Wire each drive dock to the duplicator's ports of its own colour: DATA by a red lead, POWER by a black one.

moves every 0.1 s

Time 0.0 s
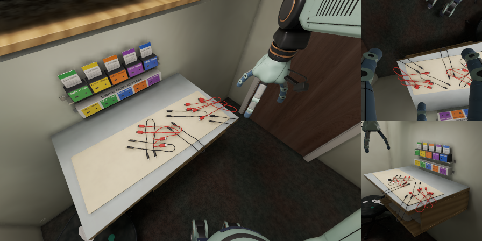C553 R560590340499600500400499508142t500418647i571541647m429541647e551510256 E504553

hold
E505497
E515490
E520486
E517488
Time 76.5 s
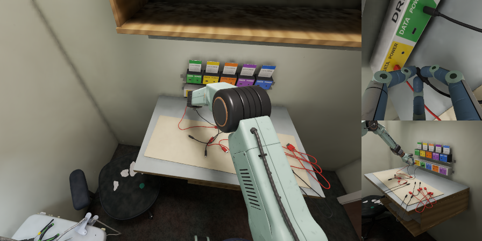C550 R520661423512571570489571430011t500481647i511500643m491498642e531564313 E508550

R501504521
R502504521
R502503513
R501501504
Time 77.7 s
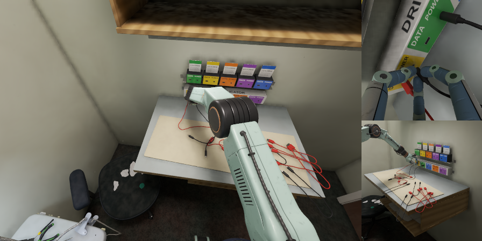C550 R522662434514569571487572432011t500481647i511500643m491498642e531576317 E508550

R500500503
R501501503
R501501503
R501499503
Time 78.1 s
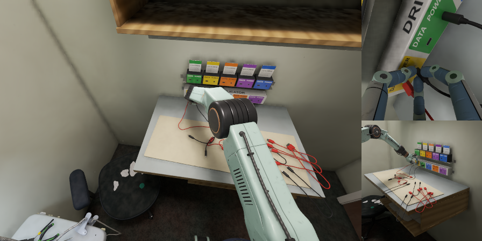C550 R522662435514569571487572432011t500481647i511500643m491498642e531577317 E508550

R501499504
R501500505
R501500505
R501500505
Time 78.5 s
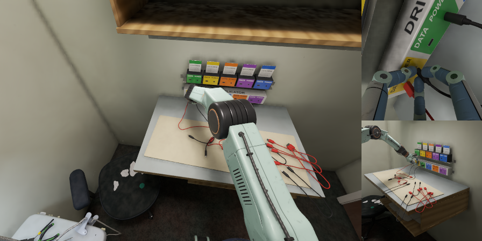C550 R522662436514569571488572432010t500481647i511501643m491500642e531578318 E508550

hold
hold
R503501503504500499500
R502502504506500499500
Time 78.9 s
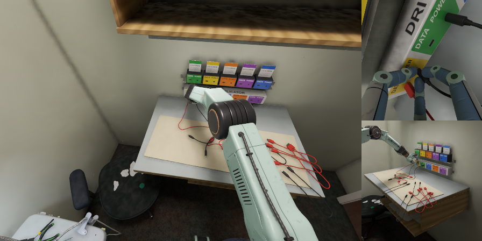C550 R522662437514568572488573433010t500482646i511502643m491501642e531578318 E508550

R502500505500500500500
R502498506492500501500
R502498506t500498501
R502501506503500500500t500495502
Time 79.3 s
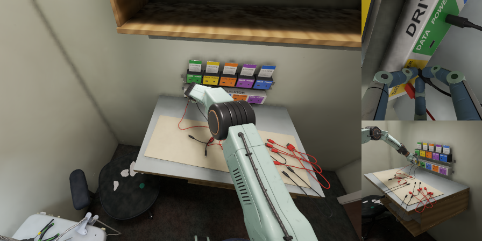C550 R522661437514572569487570430009t500484646i512503643m491502642e531580318 E508550

R501503505509500499500t500493503
R501501506503500500500t500490503
R502499509493500501500t500488503
R502499509494500501500t500486503
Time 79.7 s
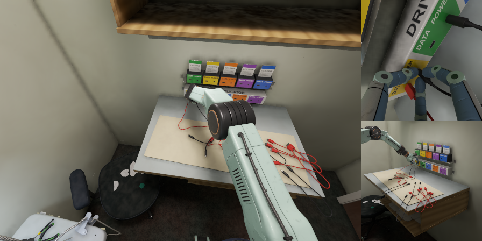C550 R522661438514570570487571431009t500485645i512503644m491502642e531580319 E508550

R502501509502499500500
R501501509505499500500
R501500509502500501500
R501500509500500501500
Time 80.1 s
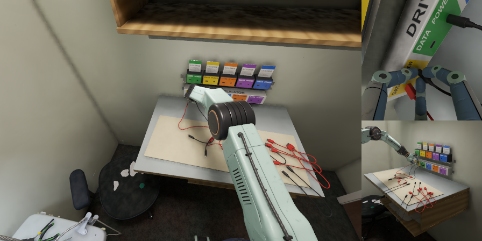C550 R522662438514569571487572432009t500484644i512503644m491503642e531580319 E508550

hold
hold
R501500509504500499500
R500499509507500499500
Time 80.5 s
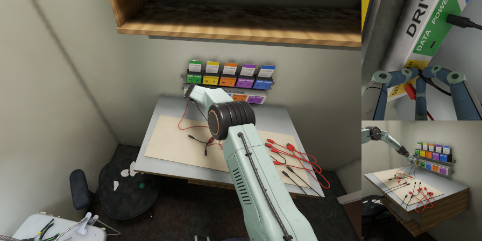C550 R522662438514568572488573433009t500484644i512503644m491503642e531580319 E508550

R501498510501500500500
R502497511492500501500
R502497511493500501500
R501500509501499500500t500493505
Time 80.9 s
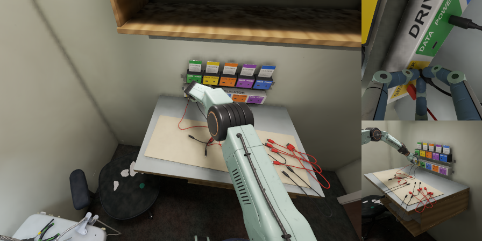C550 R522661439514572568487569429007t500487642i512503644m492504642e531582319 E508550

R500501508505499500500t500488508
Rt500483510
Rt500477510
Rt500469510
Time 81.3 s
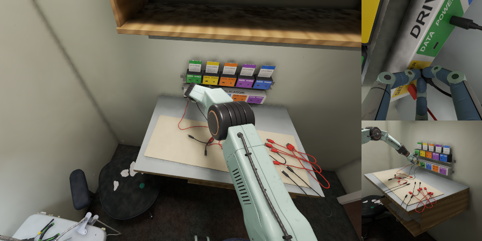C550 R522661439513569571487572432006t500489645i512503643m492505643e531581319 E508550

Rt500462508
R501503509502500499500
R500504509506500499500
R500503510503500500500
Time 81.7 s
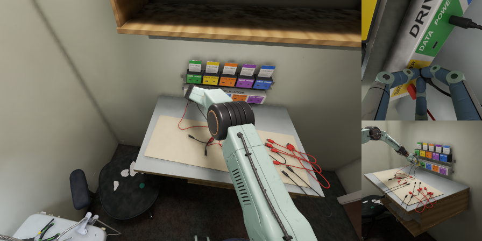C550 R522661439515566574488575435007t500487645i512501643m492503642e531580319 E508550

R501501511495500501500
R501500512490500501500
R501501511496500501500
R500503510504499500500
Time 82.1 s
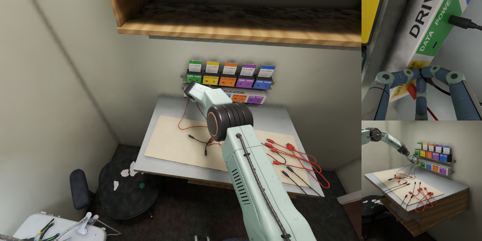C550 R522661439514571569487571430006t500488644i512501643m492504643e531582319 E508550

R499503510
hold
hold
R500501508t500495502i486496492m512496493
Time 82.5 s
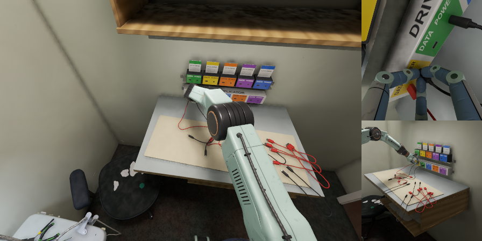C549 R522661439514568572487573433006t500487644i512501643m492503643e531581319 E508550

R500500507t500499501i496499498m504499498
R500500506t500498500i501501500m499501500
Rt500494501i503502500m497501500
R500501503500499500500t500491502i504503500m496502500
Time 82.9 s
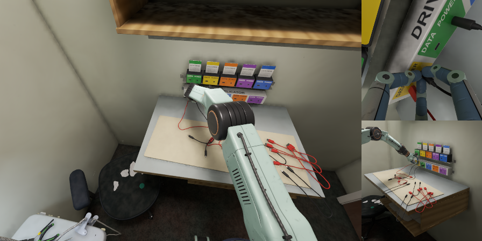C550 R522661439514568572487573433006t500491641i513502643m490505642e531581318 E508550

Rt500491503
R499500501t500490504
R499500500501500500500t500489505m497502501
R500500498505500499500t500488505m497501501
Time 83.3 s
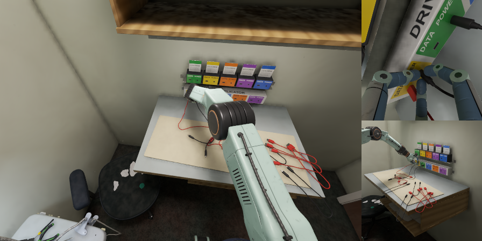C550 R522661439514567573488574434012t500488641i516504643m488506642e531580318 E508550

R500501496510500498500t500488506m497501502
R499503495512500498500t500488505m499500501
R498503495513499498500t500490504
R498503495514499498500
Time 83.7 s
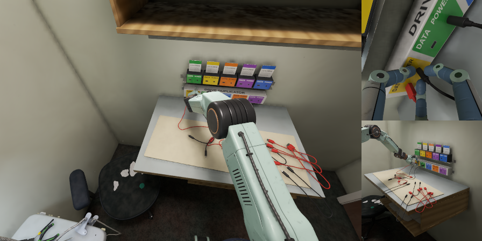C550 R522662436516553583491585448019t500478646i516504643m487506643e530577317 E508550

R498504494515499498500m501500499
R497505493516499498500t500500501i500500501
R497504493516499497500t500504499i502503502m497503502
R498504493516499497500t500505499
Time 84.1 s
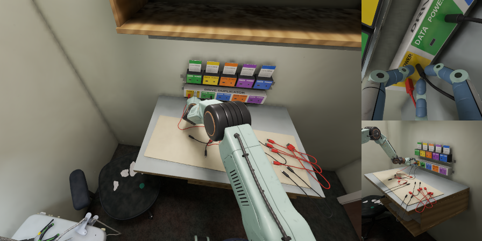C550 R521663434516534592495594466021t500477647i517505644m487506643e528580317 E508550

R499504493516499498500t500503499i501504501m495504503
R499504493516499498500t500501500i501504501m495504503
R499503496510500498500t500499500i501503501m494504502
Ri501502501
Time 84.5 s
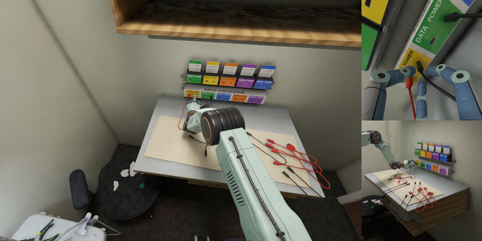C550 R521664432516515598498599486027t500479646i518509646m480511647e527587318 E508550

Rt500499501i501502501m499500500
Rm501499500
hold
R501500500t500505500i496498500m505497500
R503499501t500506500
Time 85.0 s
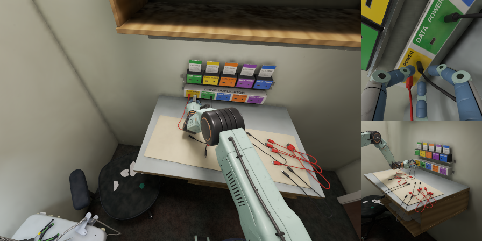C550 R521664432517514598498599486026t500479647i518510646m481511647e527588318 E508550

R504498501500501501500t500506500m505497500
R503498501t500506500i496498500m505497500
Rt500506500i496498501m505497500
R500499500i496498500m505497499
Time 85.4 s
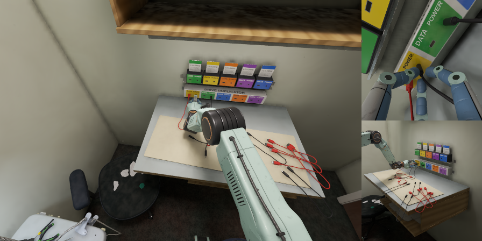C550 R522663432517515597497599486012t500488647i513508647m487507647e527587318 E508550

Rt500501500i495497500m505498500
R499499500t500505498i495497498m505497498
R499499501t500507497i493496496m507496496
R499499503t500501500i499499500m501500500
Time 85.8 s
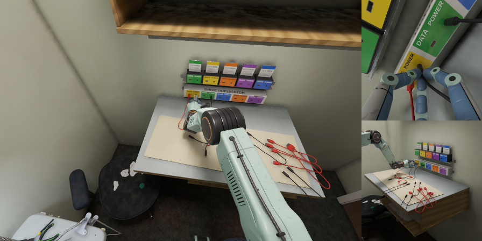C550 R522663432517515597497599486003t500491646i509506646m492505646e527587318 E508550

R500500504m499500501
R501500505
R501500506i498498499
R501500507i498497499
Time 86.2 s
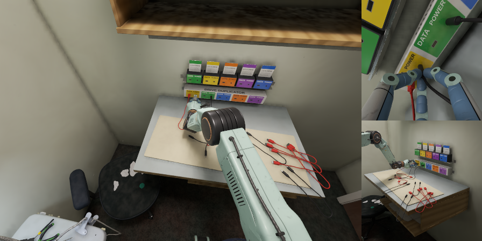C550 R522663433517514597497599486004t500492646i509506647m491505647e527588319 E508550

R502500508
R503500509i498497499m501499500
Rt500498501
R502501509i497496499
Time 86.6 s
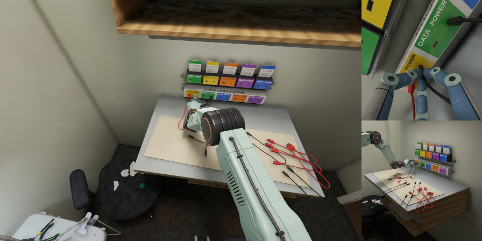C550 R522662434517515597497599486004t500492646i509506647m491506647e528588319 E508550

Rt500497502
hold
Ri497495499m501498500
Rt500497502
R502500506
R501500504t500497502i496495498
R501500502t500497502m501498499
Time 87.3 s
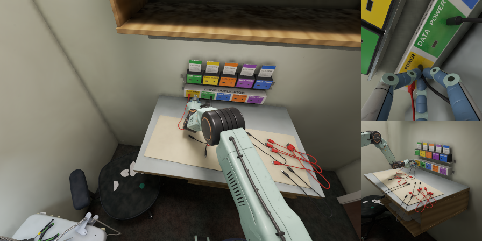C550 R522663433517515597497599486004t500491647i509505648m491505647e527588319 E508550

R501500500
R501500500m502499499
R500500500i496495497
hold
Rt500501500i496496497m503499498
hold
Rt500501499
Rt500494499i502501497m497503499
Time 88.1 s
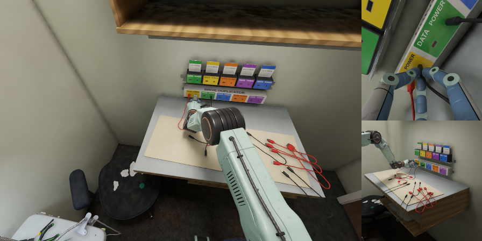C550 R522663433517515597497599486005t500489648i509504647m491504647e527587318 E508550

Rt500487498i508504497m491507498
Ri509505498m490507499
Rt500495500i508505501m493504501
Rt500501500i504504502
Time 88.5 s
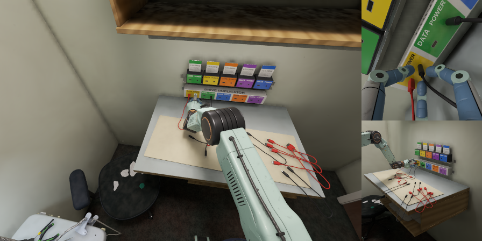C550 R522663433517514597497599486026t500477646i517508645m482511645e527587318 E508550

hold
Rt500501500
R501500499i500500501
hold
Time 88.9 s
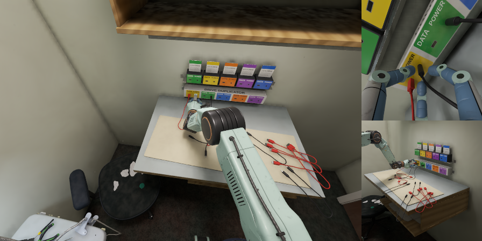C550 R522663433517515597497599486027t500479646i519511647m481511646e527587318 E508550

R500500499
R499500497
R498500492
R497499486
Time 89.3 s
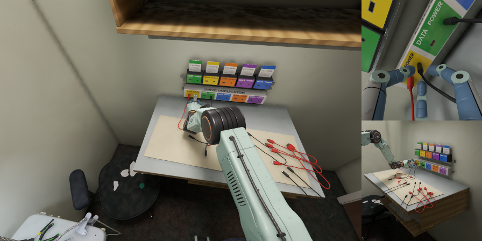C550 R522663430517515597497599486027t500478646i518511647m481511646e527586318 E508550

R496499479
R495498472498500500500
R494492464491500501500
R493486458485500502500
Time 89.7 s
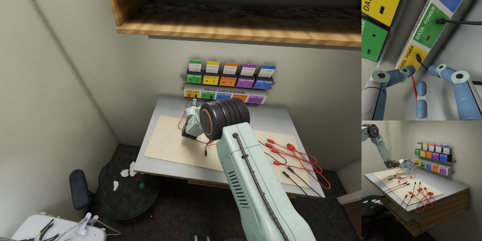C550 R519661416517523596496597478027t500479646i519510647m481511646e525575315 E508550

R493480458482500503500
R494481464483500503500
R497489480490500502500
R499497494
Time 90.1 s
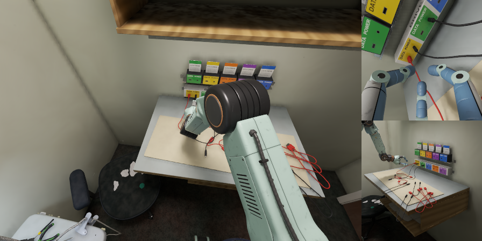C550 R517655404515540590493592461027t500479646i518510647m481511646e525556307 E508550

hold
hold
hold
R499500491
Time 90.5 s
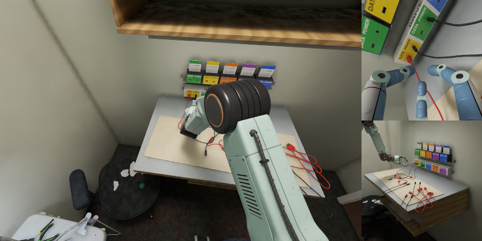C550 R517655404515540590493591460027t500479646i518510647m481511646e525556307 E508550

R498500483
R497500481
R498500484
R499500491
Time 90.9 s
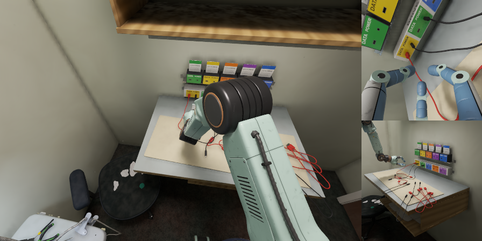C550 R516655396515540590493592460027t500479646i518510647m481511646e524553305 E508550

hold
hold
hold
B501498500
B501495500
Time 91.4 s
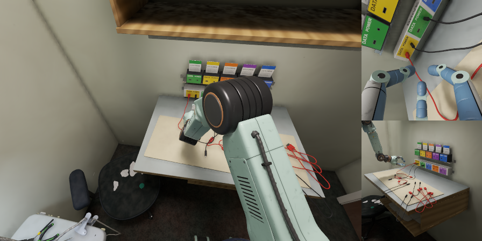C550 R516655396515540590493592460027t500479646i518510647m481511646e524553305 E508550

R500500500 B502491500
B503487500
B504484500
B504481500
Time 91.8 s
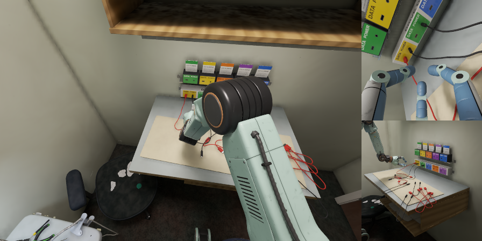C550 R516655396515540590493591460027t500479646i518510647m481511646e523553304 E508550

B505477500
B505475500
B506472500
B507469500
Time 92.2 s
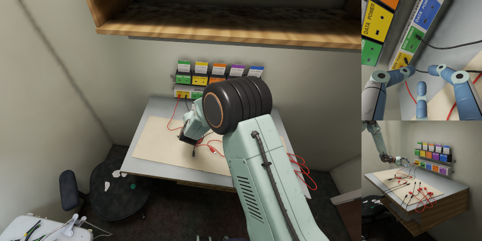C550 R516655396515540590493592460027t500479646i518510647m481511646e522552304 E508550

B508467500
B508465500
B508464500
B508463500
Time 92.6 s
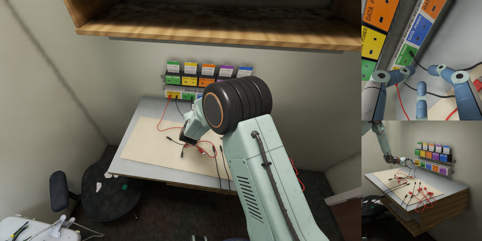C550 R516655396515540590493591460027t500479646i518510647m481511646e521553304 E508550

B508462500
B508461500
B509461500
B509462500
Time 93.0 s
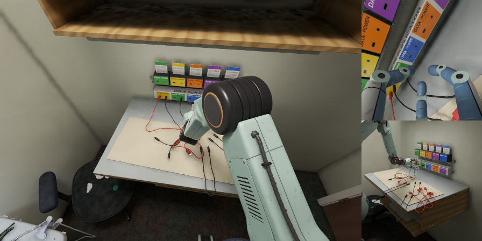C550 R516655396515540590493592460027t500479646i518510647m481511646e521553304 E508550

B509461501
B508462501
B508464500
B508466500
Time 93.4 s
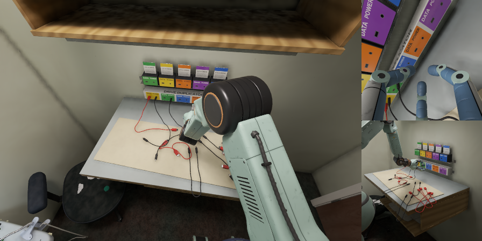C550 R516655396515540590493592460027t500479646i518510647m481511646e521553304 E508550

B507467500
B506470500
B506472500
B506475500
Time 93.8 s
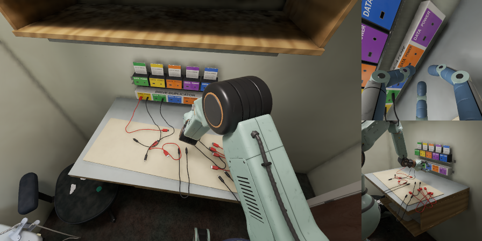C550 R516655396515540590493592460027t500479646i518510647m481511646e522553304 E508550

B505478500
B504481500
B504484500
B503487500
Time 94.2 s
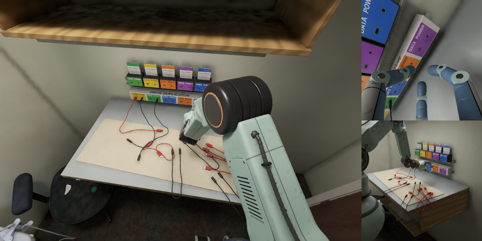C550 R516655396515540590493591460027t500479646i518510647m481511646e523553304 E508550

B502491500
B501495500
hold
hold
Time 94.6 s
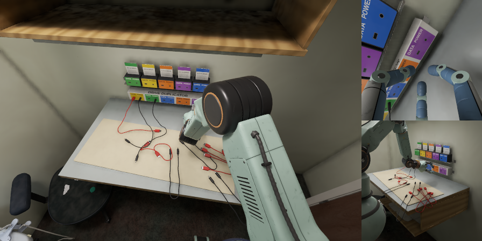C550 R516655396515540590493591460027t500479646i518510647m481511646e523553304 E508550

hold
hold
hold
R500500496494500496500t500501500i498499499m501499500
R500501492489499491500t500506498i492495496m507496497
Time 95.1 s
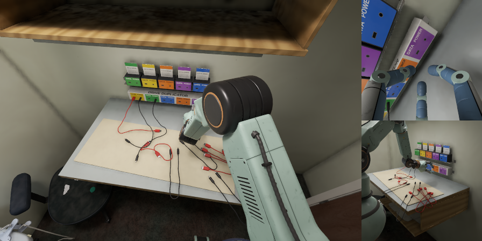C550 R516655395516543589495590457027t500479646i518510647m481511646e523552304 E508550

R499500491486498490500t500502500i498499500m502499500
R499501490485498491500t500506498i493496497m507496497
R500501490485497493500t500498501i502502501m498501501
R500501490485495495500t500498501i503502501
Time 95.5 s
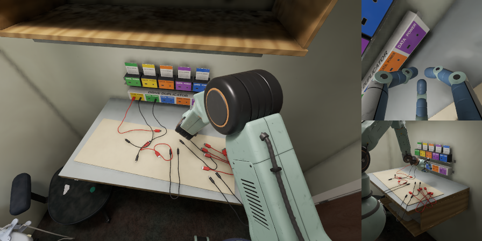C550 R516656391520558579508579439015t500484645i512507644m487508645e524546300 E508550

R500501490484494496500m497502502
R500500489485493498500
R500501488485491500500
R501501488486490501500
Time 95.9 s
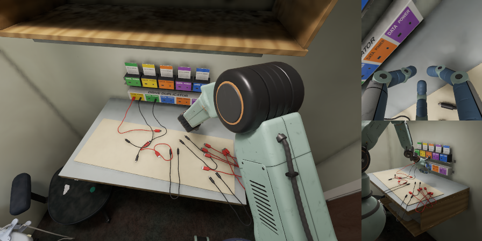C550 R515657386514574566518563425022t500481646i516510646m483510647e527541297 E508550

R501502488488489503500
R501503488489488505500
R501503487491486506500
R501503487493486507500
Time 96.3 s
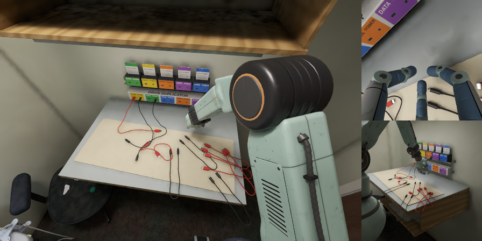C550 R515658380497584554529553420022t500481647i516510646m483510647e533537295 E508550

R502505484494485509500
R502506483495484510500
R502508482498484511500
R501510483501485512500
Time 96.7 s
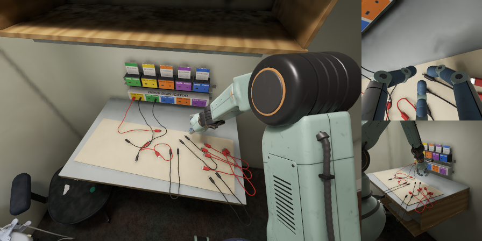C550 R514660373474585546539553424022t500481647i516510646m483510647e541536296 E508550

R500511483505487513500
R500511484508488512500
R500512485512490509500
R500514485515492506500
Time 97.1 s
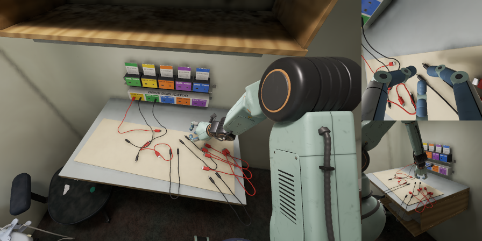C550 R514665366453573549541567439022t500481647i516510646m483510647e547540300 E508550

R500515485514495502500
R499515485510498500500
R499510490505499500500
hold
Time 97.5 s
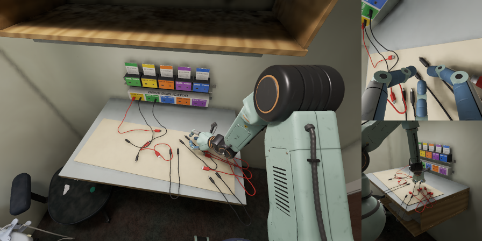C550 R514670361449564557542576451022t500481647i516510646m483510647e548546304 E508550

hold
hold
R500488500
R500476500
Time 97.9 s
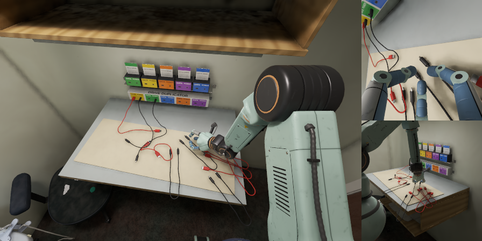C550 R514668361449564557542577452022t500481647i516510646m483510647e548544303 E508550

R500473500
R500479499
R500488500
hold
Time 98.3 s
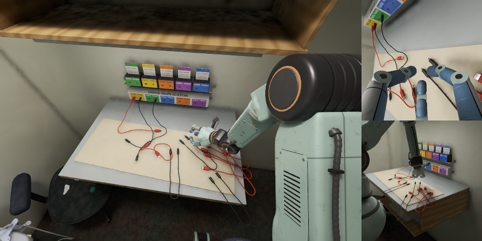C550 R514659361449564557542577452022t500481647i516510646m483510647e548537297 E508550

hold
B499501500
B491504500
B477509500
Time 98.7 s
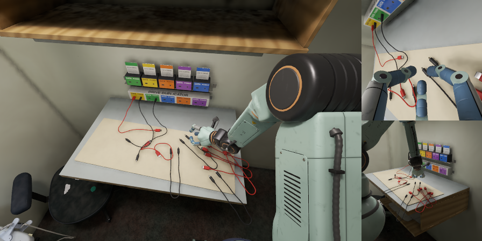C550 R513660360449564557542576451022t500481647i516510646m484510647e548537296 E508550

B465515500
B458518500
B460517500
B471512500
